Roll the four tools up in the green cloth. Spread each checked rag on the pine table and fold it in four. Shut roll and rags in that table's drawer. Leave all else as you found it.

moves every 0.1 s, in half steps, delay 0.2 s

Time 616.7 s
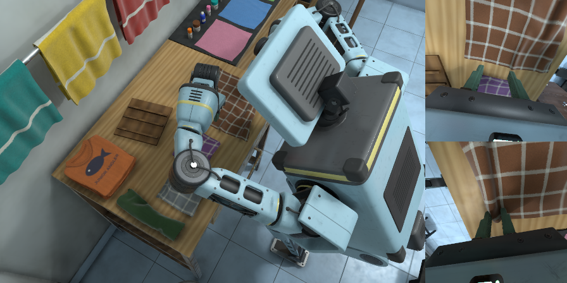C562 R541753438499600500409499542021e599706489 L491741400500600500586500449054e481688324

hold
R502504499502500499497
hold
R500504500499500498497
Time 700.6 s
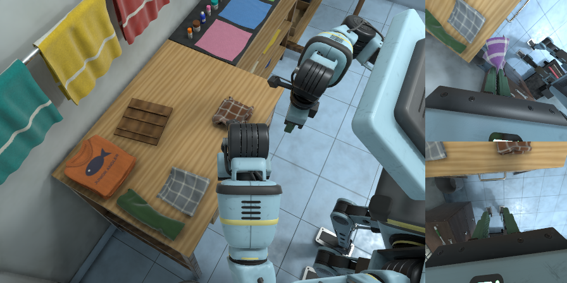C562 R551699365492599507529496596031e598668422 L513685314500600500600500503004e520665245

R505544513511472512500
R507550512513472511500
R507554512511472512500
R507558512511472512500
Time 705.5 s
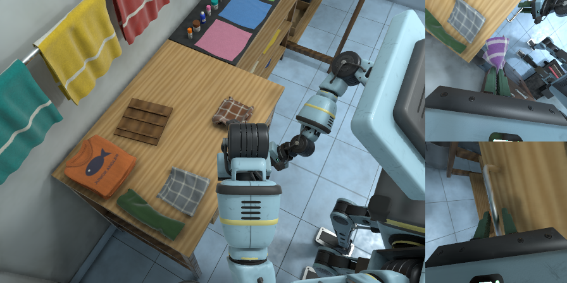C562 R533789374423564495438429534012e613713430 L513685314500600500600500503004e520665245

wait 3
R504500498
R505500497
R511500494
R516500491
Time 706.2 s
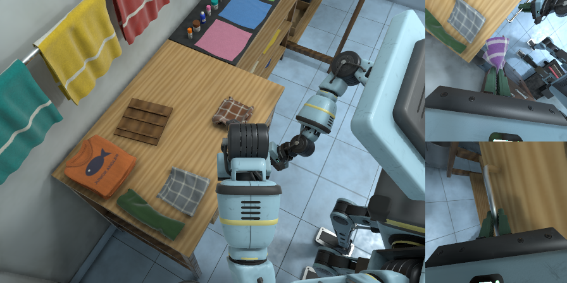C562 R533789374423564495438429534012e613713430 L513685314500600500600500503004e520664245

R521500489
R525500487
R532500483
R539500479
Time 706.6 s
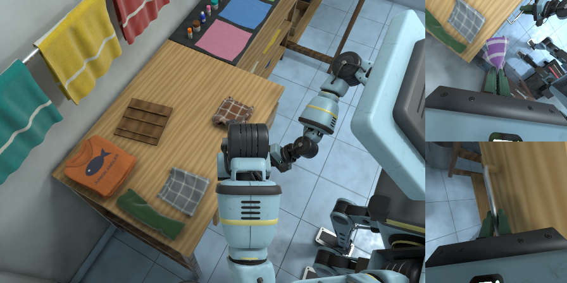C562 R538789371423564495438429534012e614715431 L513685314500600500600500503004e520665245

R544500476e511512503
R548500474e510512501
R553500472e513518500
R556500470e515520499
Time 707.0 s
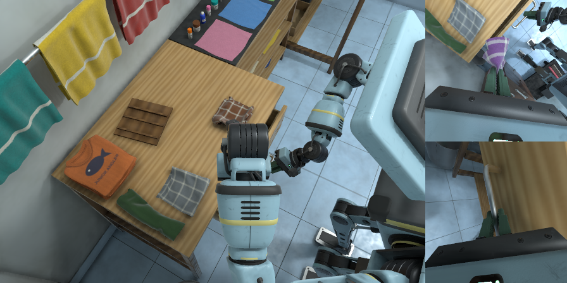C562 R546789367423564495438429534012e617717431 L513685314500600500600500503004e520665245

R556500470e514522497
R556500470e514522497
R556500470e513522495
R553500471e512522493
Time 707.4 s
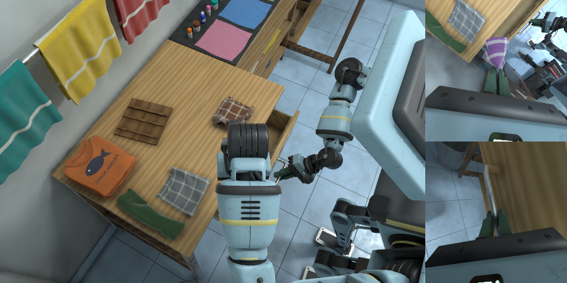C562 R560789359423564495438429534012e620722430 L513685314500600500600500503004e520665245

R549500473e512522493
R546500475e512522493
R539500479e511518494
R532500483e508516493
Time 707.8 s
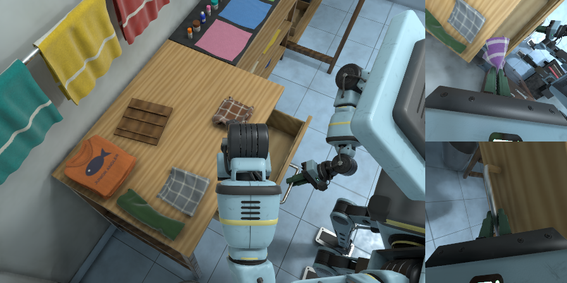C562 R569789354423564495438429534012e622727428 L513685314500600500600500503004e520665245

R525500487
R516500491
R507500496
hold
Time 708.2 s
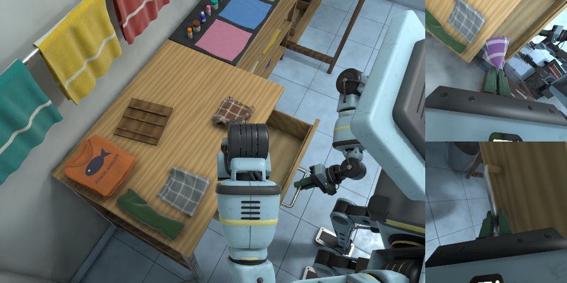C562 R574789351423564495438429534012e623730427 L513685314500600500600500503004e520665245

hold
R507500496
R514500492
R523500488
R530500484
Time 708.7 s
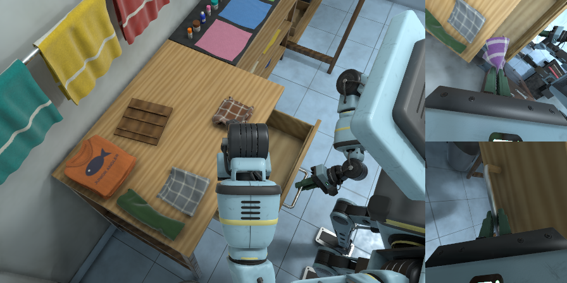C562 R576789350423564495438429534012e623731426 L513685314500600500600500503004e520665245

R535498481e506516490
R537498480e505518488
R534498479e508518489
R532498480e509518488
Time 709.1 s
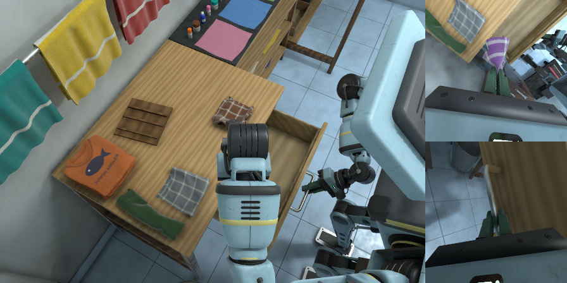C562 R583789346423564495438429534012e625735424 L513685314500600500600500503004e520665245

R530498484e509514491
R526498486e510514493
R523498488e515516494
R525498487e522520495
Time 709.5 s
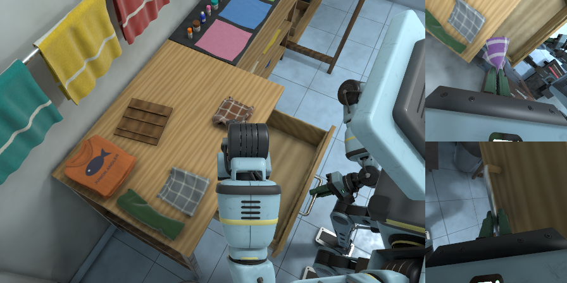C562 R589789343423564495438429534012e626738421 L513685314500600500600500503004e520665245

R523498488e527520495
R519498490e525516496
R514498492e517510498
R511498494
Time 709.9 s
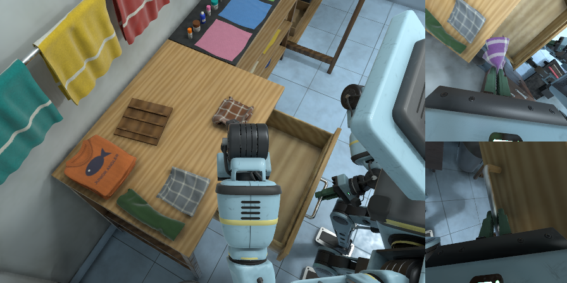C562 R593789341423564495438429534012e631743419 L513685314500600500600500503004e520665245

hold
hold
hold
R502498499498500501515
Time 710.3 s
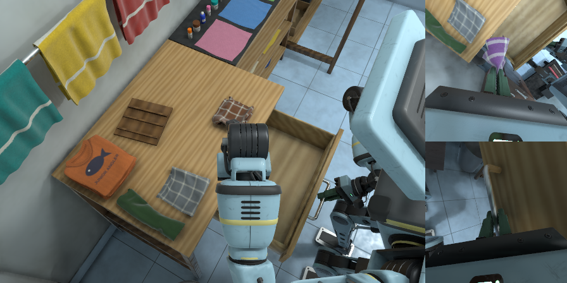C562 R594789340423564495438429534012e632743419 L513685314500600500600500503004e520665245

hold
hold
hold
R500498500
R504494498
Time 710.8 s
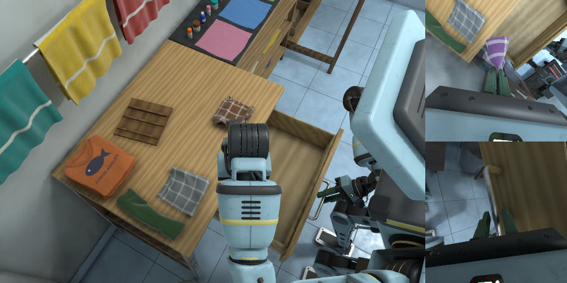C562 R594789340423564495438429534027e632743419 L513685314500600500600500503004e520665245

R509490495
R512486493e512510498
R511486492e520512498
R511488494e521512498
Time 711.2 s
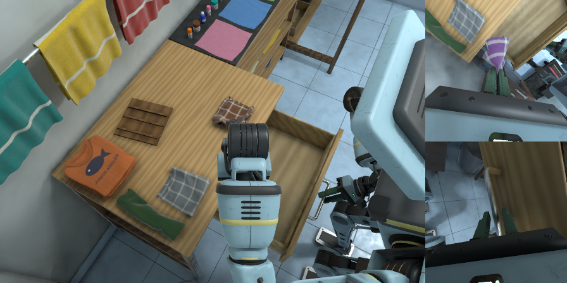C562 R596787339423564494438429534027e633745419 L513685314500600500600500503004e520665245

R507492496e515508499
Re507504501
hold
hold
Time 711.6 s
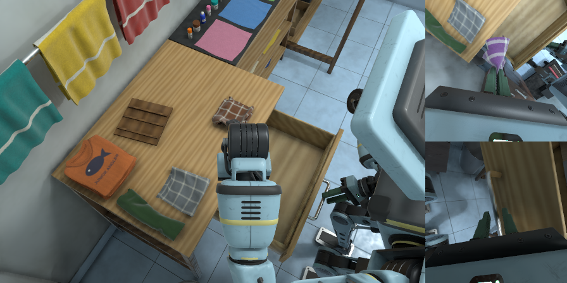C562 R597785338423564495438429534027e637746418 L513685314500600500600500503004e520665245

R500498500e510502501 L500502500
R498494501e539506501
R498488501e559504500 Le501494497
R500480500e563496498 Le502490495
R500474500e559490495 L500502500e502486495
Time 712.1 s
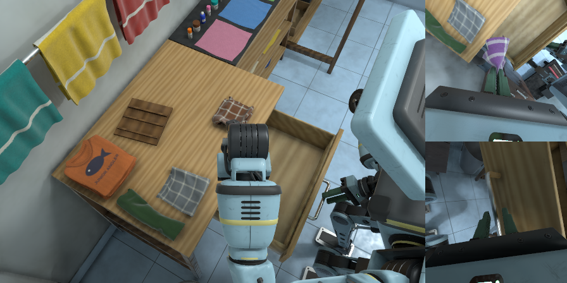C562 R597784338423564495438429534027e644747418 L513685314500600500600500503004e520664245

R500470500e558482494 Le502484492
R500468500e554476491 Le502482492
R498464501e552470490 Le504478491
R498460501e549466490 Le506476490
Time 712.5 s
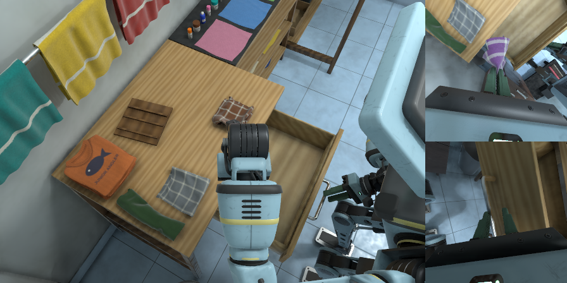C562 R597778338423564495438429534027e656744416 L513685314500600500600500502004e520660243

R500458500e545462487 L498502501e506474490
R500458500e544460485 Le507472492
R500460500e543460486 Le509472491
R500462500e540460485 Le510472493
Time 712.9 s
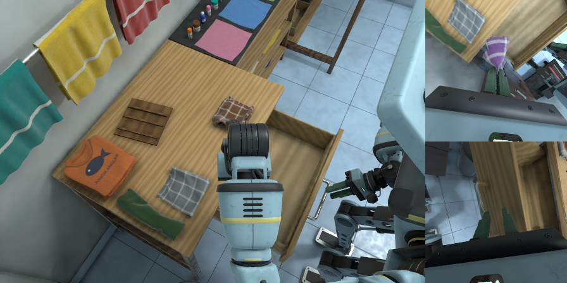C562 R597768339423564495439429534027e666736413 L513686314500600500600500503004e522655241

R502464499e537464485 Le510474493
R502468499e536468483 L500500500e511476494
R502474499e534472484 L500498500e509478495
R502480499e533478485 Le507480496
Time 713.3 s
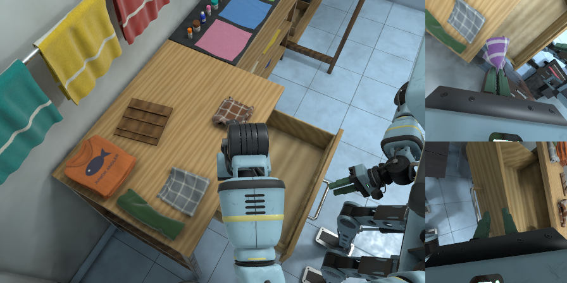C562 R597760339423564494439429534027e674727410 L513686314500600500600500503004e524649240

R502486499e532486483 L500498500
R502490499e531494481
R502496499e525500484
R502500499e516502491
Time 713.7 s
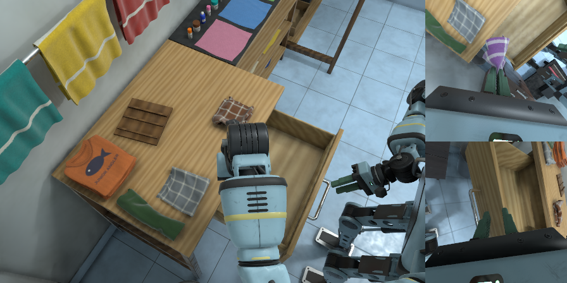C562 R597757338423564494438429534027e681724406 L513686314500600500600500502004e525645239

R500500500500500500500
hold
hold
hold
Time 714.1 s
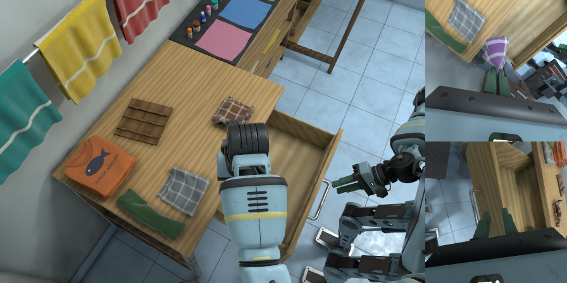C562 R597757338423564494438429534027e683724405 L513686314500600500600500502004e525645239

R497494504
R494492506
R490488510
R487484514
R484482517
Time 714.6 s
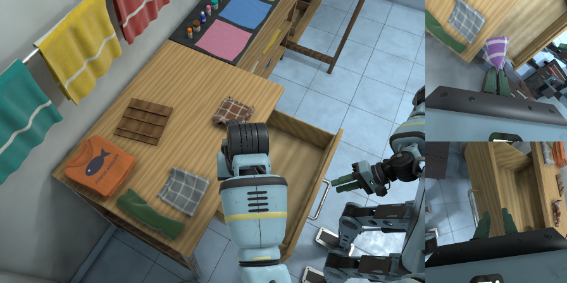C562 R596755340423564494438429534027e682724406 L513685314500600500600500502004e525645239

R484482517497500499503
R482482521493506495500
R478484528488514491500 L501500502500498500500
R473484535486516487500 L502500504500492500500
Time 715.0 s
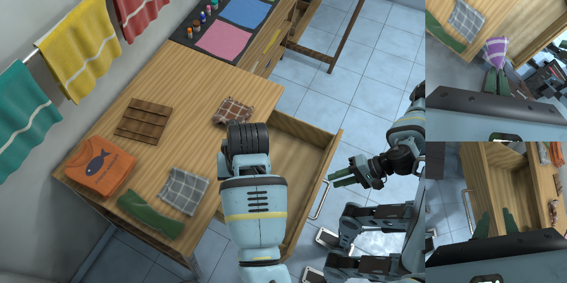C562 R592751344425566494438432539030e680723408 L513685314500600500600500503004e525645239

R470484541486516487500 L503502505500484500500
R467484548484516488500 L506502511500480500500
R466482550484516488500 L509504513500480500500
R466480555484516488500 L512506518500480500500
